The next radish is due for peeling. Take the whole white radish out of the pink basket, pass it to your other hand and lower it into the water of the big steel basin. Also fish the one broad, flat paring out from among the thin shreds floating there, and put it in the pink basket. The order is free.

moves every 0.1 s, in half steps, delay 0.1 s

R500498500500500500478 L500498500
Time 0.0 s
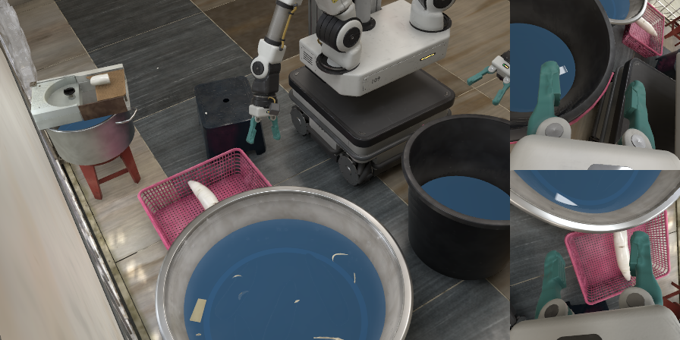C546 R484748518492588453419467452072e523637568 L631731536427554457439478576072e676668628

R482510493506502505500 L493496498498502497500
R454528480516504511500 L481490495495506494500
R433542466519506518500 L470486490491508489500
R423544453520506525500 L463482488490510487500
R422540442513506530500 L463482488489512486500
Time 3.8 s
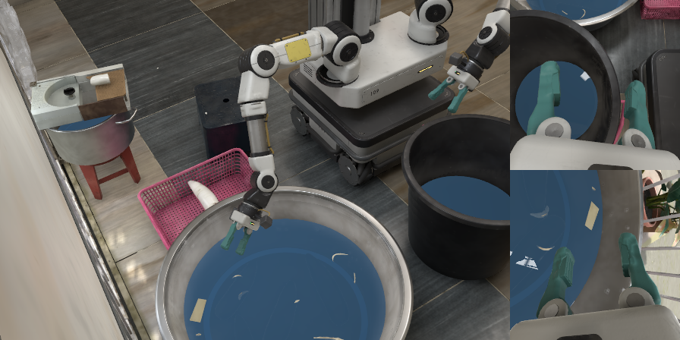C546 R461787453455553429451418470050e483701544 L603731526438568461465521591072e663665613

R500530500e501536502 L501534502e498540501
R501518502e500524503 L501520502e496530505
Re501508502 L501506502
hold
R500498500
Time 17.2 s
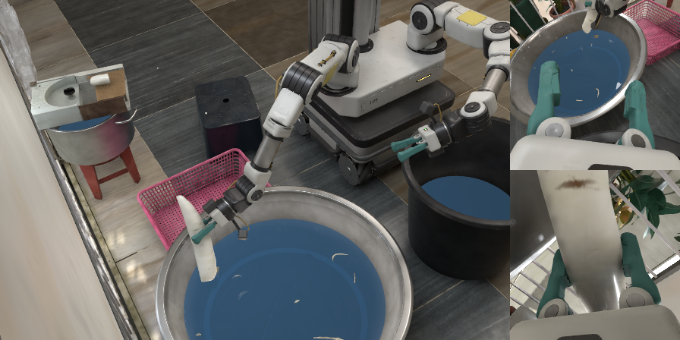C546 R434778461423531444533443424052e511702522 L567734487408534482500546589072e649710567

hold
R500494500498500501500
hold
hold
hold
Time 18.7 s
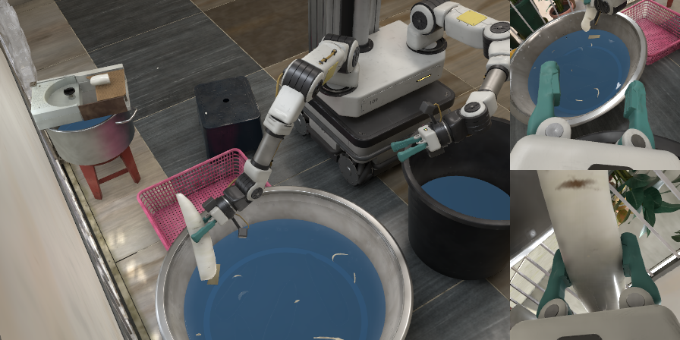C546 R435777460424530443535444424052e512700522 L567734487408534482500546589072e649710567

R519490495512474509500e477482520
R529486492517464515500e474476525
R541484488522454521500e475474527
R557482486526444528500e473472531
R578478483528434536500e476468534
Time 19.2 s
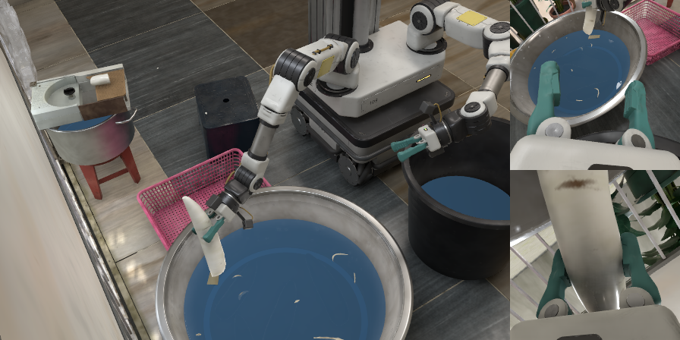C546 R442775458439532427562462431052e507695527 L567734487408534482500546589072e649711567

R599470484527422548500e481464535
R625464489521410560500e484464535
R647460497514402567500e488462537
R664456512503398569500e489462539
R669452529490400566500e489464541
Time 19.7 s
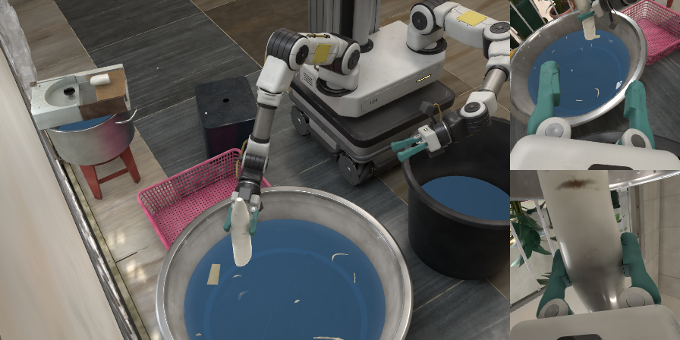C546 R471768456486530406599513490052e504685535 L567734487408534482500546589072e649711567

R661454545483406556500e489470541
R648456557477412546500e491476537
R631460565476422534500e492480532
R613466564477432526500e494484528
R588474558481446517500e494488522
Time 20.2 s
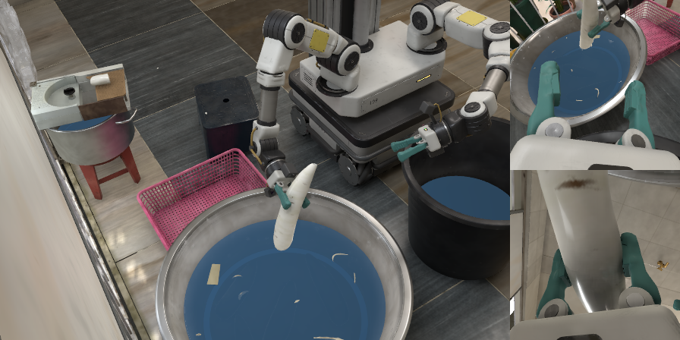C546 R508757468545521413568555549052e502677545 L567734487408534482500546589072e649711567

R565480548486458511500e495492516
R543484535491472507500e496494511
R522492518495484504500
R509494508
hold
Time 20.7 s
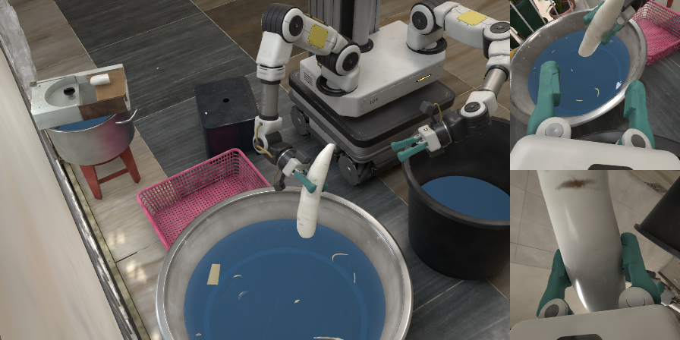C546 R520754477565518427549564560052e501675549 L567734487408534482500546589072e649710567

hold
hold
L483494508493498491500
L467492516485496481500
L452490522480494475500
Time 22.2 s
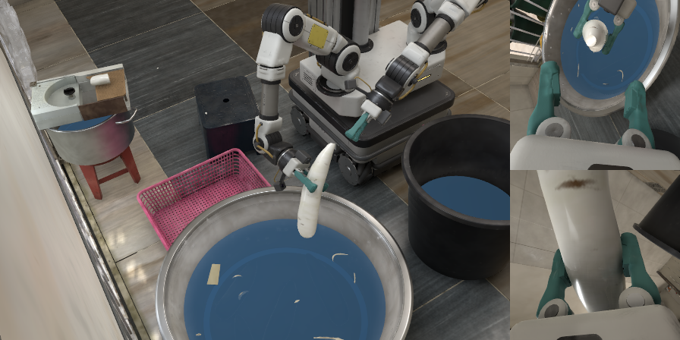C546 R521754477566518427548564559052e501675549 L538730499441564451525573564072e620672579

L453500508478492472500
L460506501480494475500
L468510494483494478500
L482508496489496486500
hold
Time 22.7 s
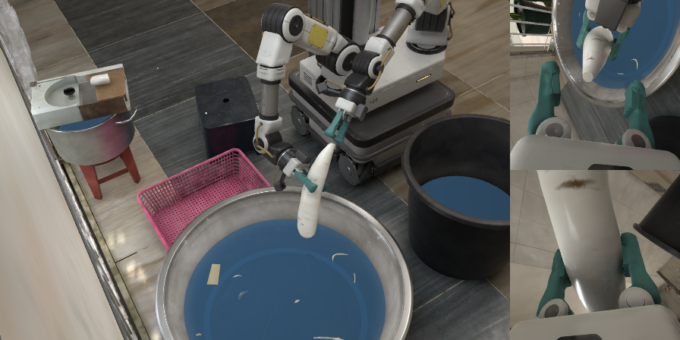C546 R521754477566518427548564559052e501675549 L529732499455565439537576554072e602669586

hold
L502502499
hold
hold
L501498502
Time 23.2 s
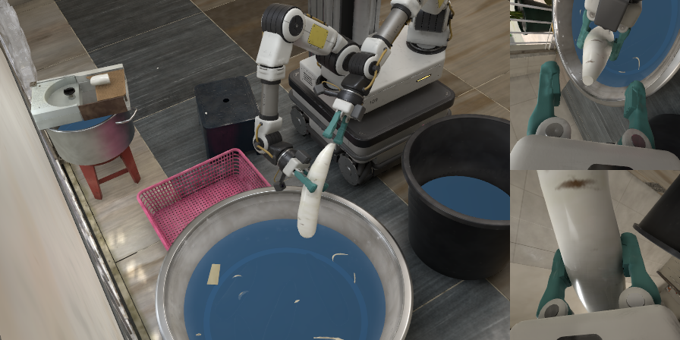C546 R520754477566518427548564559052e501675549 L529732499456565438537576553072e599669586

L499502498
L487518483
L476536466
L471546459499500498500
L472544461e475556458
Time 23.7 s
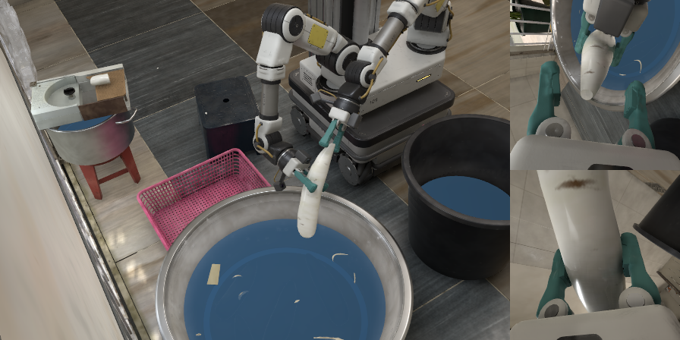C546 R520754477566519427548564559052e501675549 L526737494456565438538576554072e597673583

L477534467
L486522475500500500500
L491510489
hold
hold
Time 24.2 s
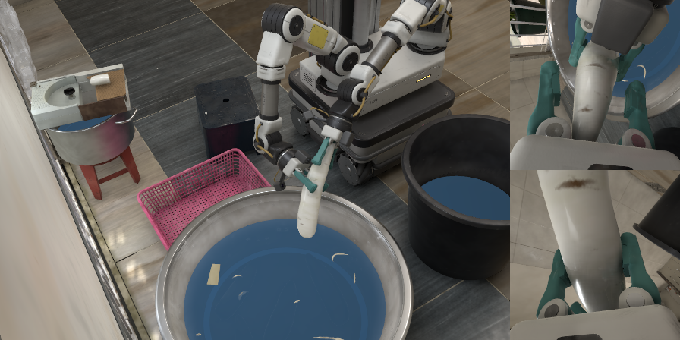C546 R521754477566518427548564559052e502675549 L521744487457566438538575554072e593683575

L500498500500500500460
L500498500500500500460
L501498502500500500460
hold
L501498502500500500460
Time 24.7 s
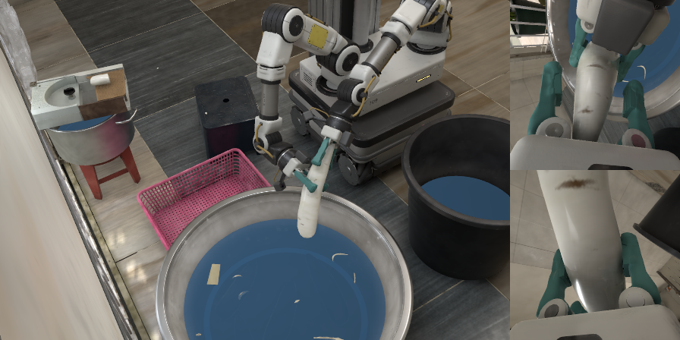C546 R521754477566518427548564559052e502675549 L521744487457566438538575554058e593684575

L500498500500500500460
L500496500498500501490
L500496500498500501490
L500496500498500501490
hold
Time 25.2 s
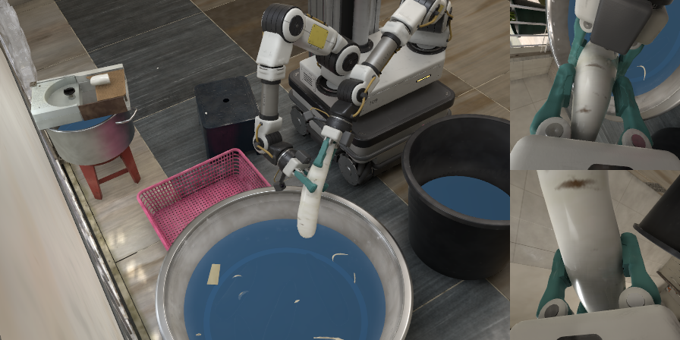C546 R520754477566518427548564559052e502675549 L521744487457566438538575554042e593684575

hold
hold
hold
R500498503500500500521
hold
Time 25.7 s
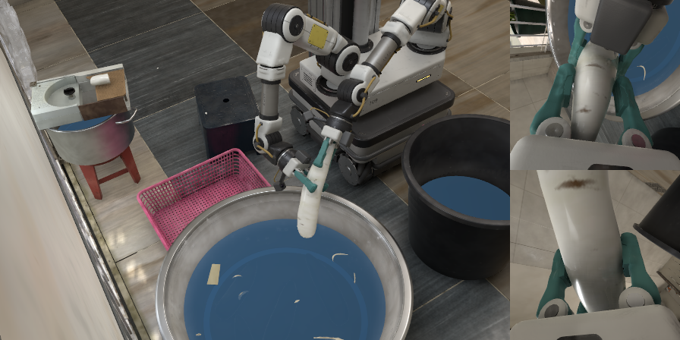C546 R520754477566519427548564559052e502675549 L521744487457566439538575554042e593684575

hold
R501498502
R500498500
hold
R483494518
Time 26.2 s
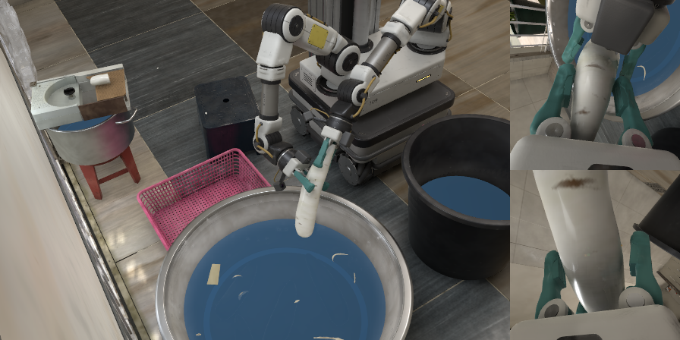C546 R520754477566519427548564560072e502675549 L521744487457566439538575554042e593684575

R455488547500500503500
R432490553499496511500
R424504533496490524500
R431516505494484532500 L500510500
R440524488494484538500 L498536494
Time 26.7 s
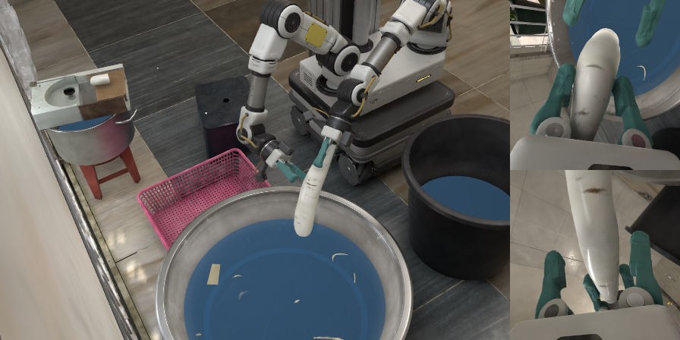C546 R507754485566524429539570560072e500674553 L521744487457566438538575554042e593684575

R447526480495484539500 L497562490500498500500
R449526476495484539500 L497578487
R450526478495484536500 L499584486
R450526478494484538500 L497590487
R449526476495486539500e489522486 L497590487500500500500
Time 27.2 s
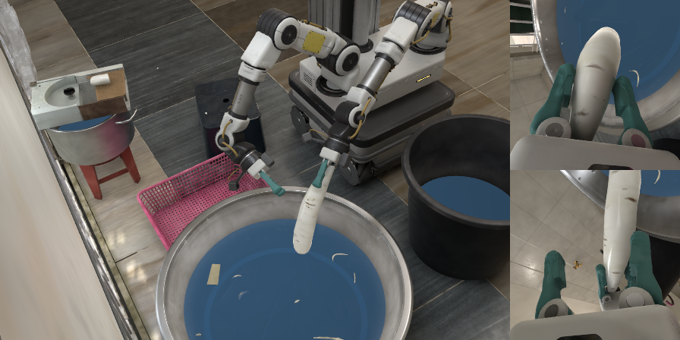C546 R494761480565543438505580560072e498679548 L521763484458567439538575555042e588693572

R449524476495486539500 L497588487
R449524476495486539500 L499582486500498500500
R447526478494484538500 L499570488
R449526476495484536500 L499552493
R446526476495486539500 L499544493
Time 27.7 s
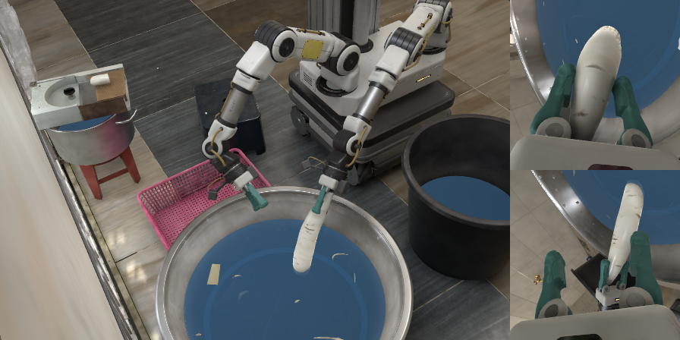C546 R479769473555562444467577554072e496686543 L520785481458567439538574556042e583713568

R449524476494486538500 L498538494
R447524478494486538500 L498538494
R460518481496488531500 L499528496500500500500
R480508490 L502514499
hold
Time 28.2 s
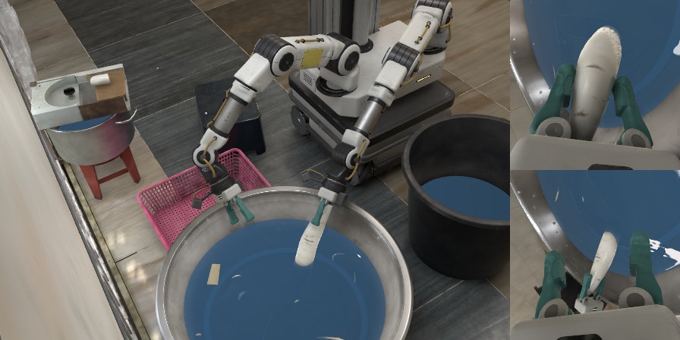C546 R468775468543574447441567546072e495692539 L519794479459567439538574556042e583723567

hold
L500496500
hold
hold
hold
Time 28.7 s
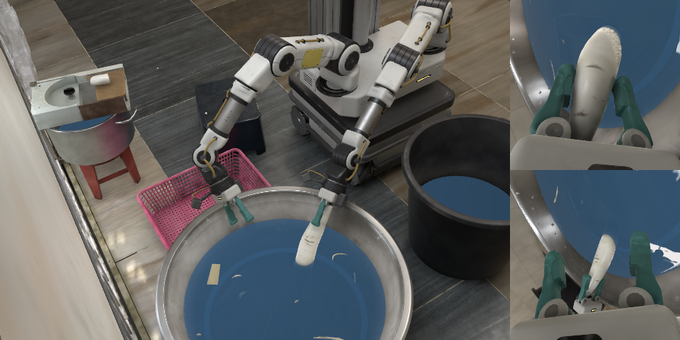C546 R468775468542574447442567546072e495692539 L520794479459567439538574556042e583723567

hold
R490502497498496507478 L511512491500496500500
R481506492498494514500 L521526481500492500500
R473512488497492520500 L521530484
R469512486497490522500 L509520493
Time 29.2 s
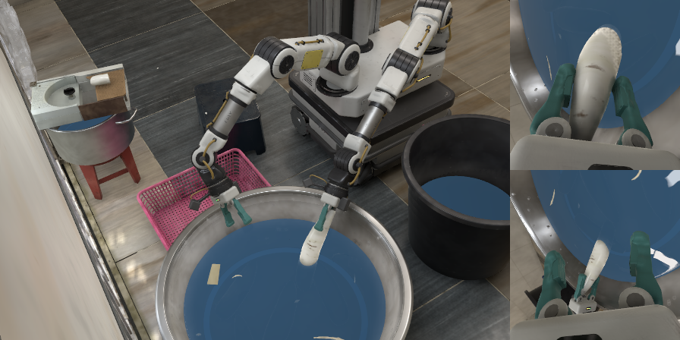C546 R466776467539576448436563544070e495693538 L522797477460568438536574557042e583728567

R465514484496490524500 L503510500
R465514484495490526500 L500504503498498501521
R468516484495490526500
R469516483495490526500 L500498500500500500500
R471518485497490525500
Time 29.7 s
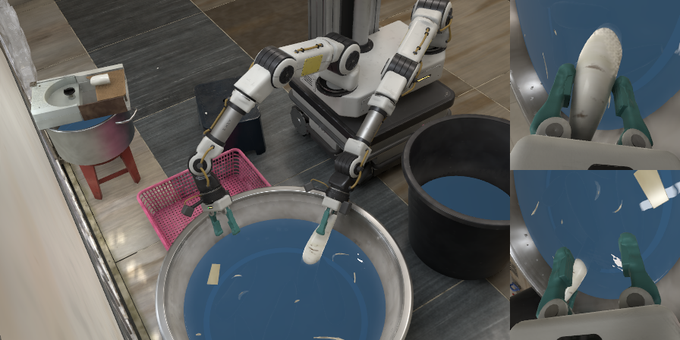C546 R458781463527581448421549535050e495698535 L522800476461567437535574557041e583733568

R471520485497490525500 L501496502
R473522485495490526500 L501486507
R478524484495490526500 L503476510
R481524485495490526500e495522496 L508466514
R482528486497490525500 L511460517
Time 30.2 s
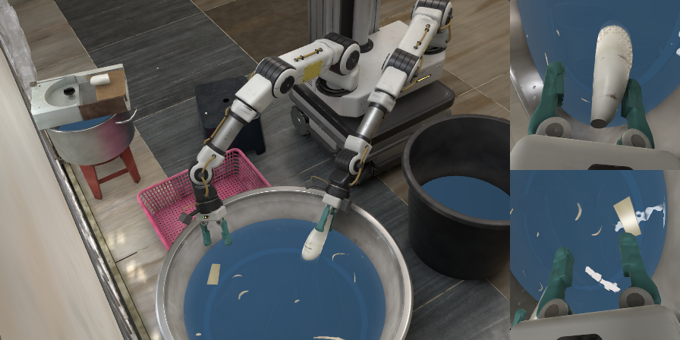C546 R451787459514584448409531526050e495704533 L523797477461567437535574557063e583728567

R482526486496490524500 L513452520
R486528485496490524500 L514450522
R488532484495490526500 L517444525
R492534486495490526500 L516436528
R493536488497490525500 L516432528
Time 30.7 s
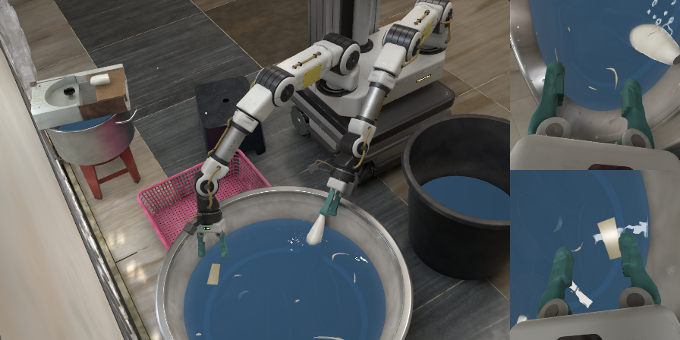C546 R447795455501584446402511516050e494710531 L526785483461567437535574557063e582708569

R493534488496490524500 L514432527
R497530490496492521500 L514430527
R497522492496494518500 L515428529
R499512496 L515434526
L512444521
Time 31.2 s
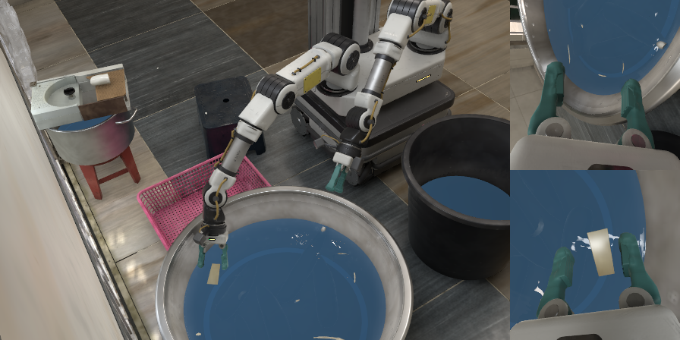C546 R446803452490582443401494509050e495716530 L531768489461567437535574557063e585689576

L505466514
L501486507
hold
hold
hold
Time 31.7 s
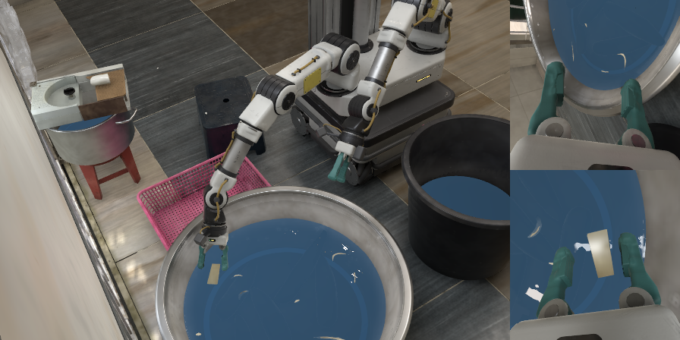C546 R446803452489582443401493509050e495717530 L532762492461567437535574557063e587683579

hold
hold
hold
hold
hold
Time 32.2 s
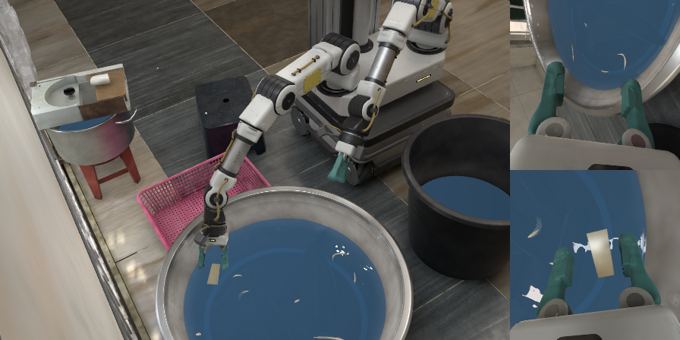C546 R446803452489582443401493509050e495717530 L532762492461567437536574557063e587683578

hold
hold
hold
hold
hold
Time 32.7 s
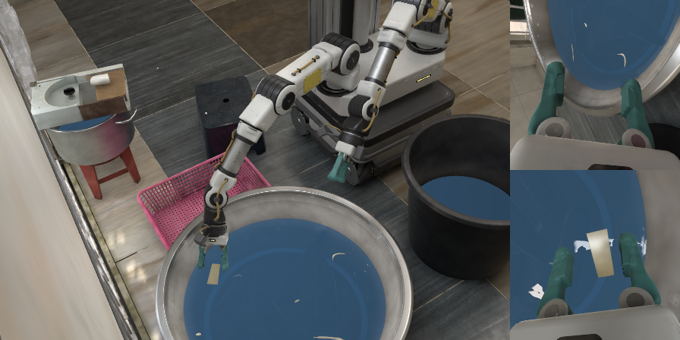C546 R446803452489582443401493509050e495717530 L532762492461567437536574557063e587683578

hold
hold
hold
hold
hold
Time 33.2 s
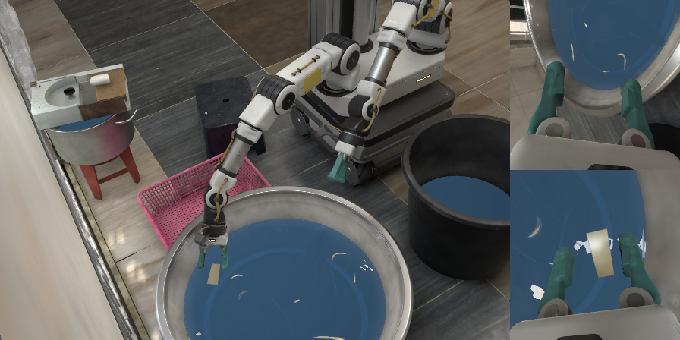C546 R446803452489582443401493509050e495717530 L532762492461567437536574557063e587683578

hold
hold
hold
hold
hold
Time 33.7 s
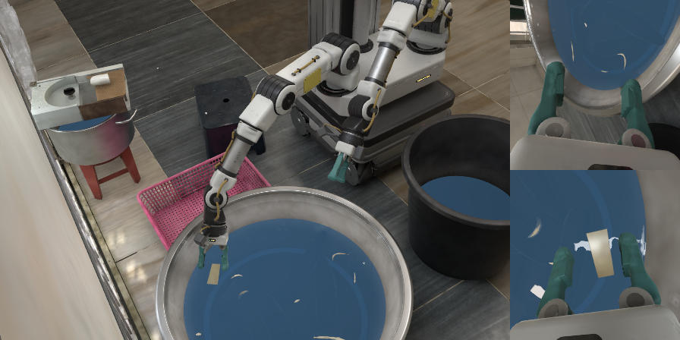C546 R446803452489582443401493509050e495717530 L532762492461567437536574557063e587683578

hold
hold
hold
hold
hold
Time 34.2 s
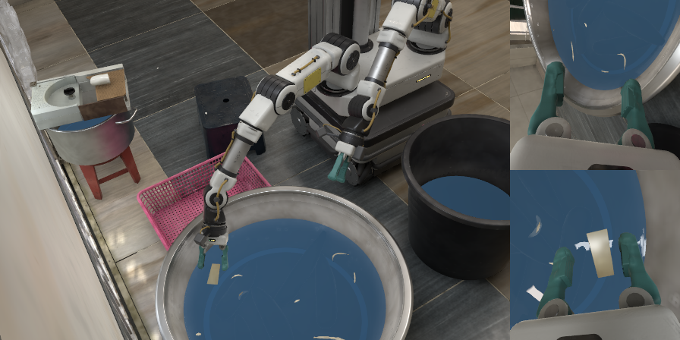C546 R446803452489582443401493509050e495717530 L532762492461567437536574557063e587683578

hold
hold
hold
hold
R500526500
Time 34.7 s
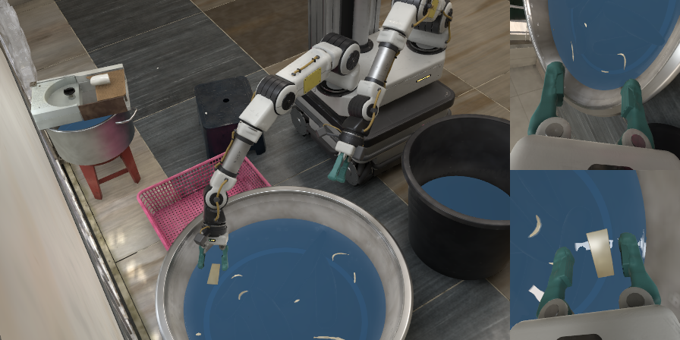C546 R446803452489582443401493509050e495717530 L532762492461567437536574557063e587683578

R498552501501502502500
R498562501
R498550501
R498540501
R498530501
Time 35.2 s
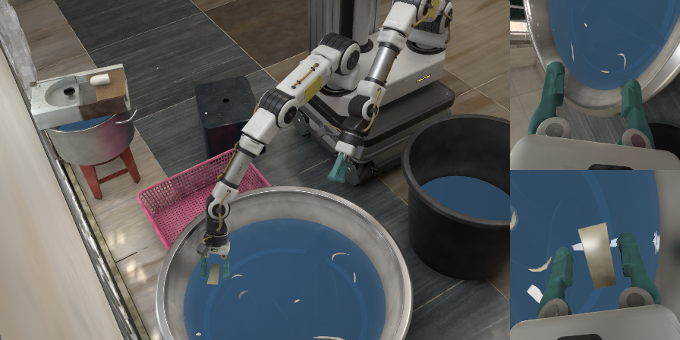C546 R445815452489582444401493510050e495728529 L532762492461567437536574557063e587683578

R498516501
R500504500
hold
R501496502500500500472
R501496502
